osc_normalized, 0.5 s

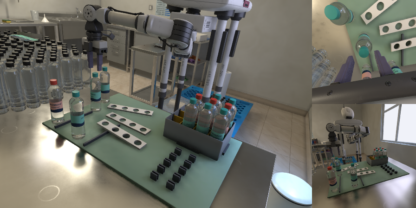R 681 -204 234, 0 0 -100, -1 100 0, 47. Base. Camera 1297 517 513, -77 -47 -43, -56 82 11

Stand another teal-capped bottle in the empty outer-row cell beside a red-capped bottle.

[-0.003, 0.000, -0.209, 0.000, 0.000, 0.000, 0.88, 0.000, 0.000, 0.000]
